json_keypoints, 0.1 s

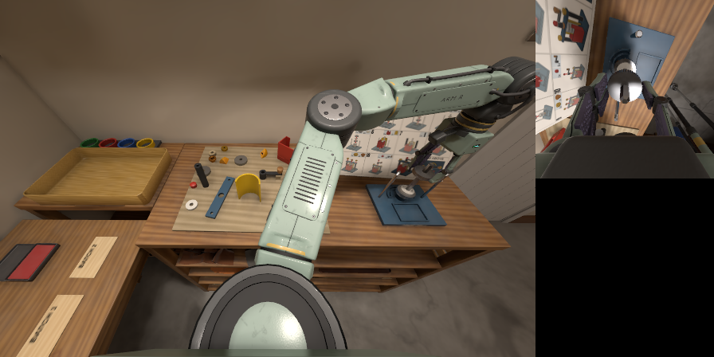R 606 -472 958, 0 0 -100, -98 -22 0, 54. Base. Head 0 49. Camera 234 0 1338, 66 0 -75, 0 -100 0
{"arm": {"points": [605.8, -471.9, 1078.1, 642.1, -463.5, 958.1, 569.5, -479.7, 958.1]}, "base": [0.0, 0.0, 0.000], "head": [0.002, 0.848]}

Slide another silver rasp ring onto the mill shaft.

{"arm": {"points": [606.5, -470.8, 1043.7, 638.0, -463.2, 923.6, 574.0, -477.9, 923.8]}, "base": [-0.1, 0.0, 0.000]}
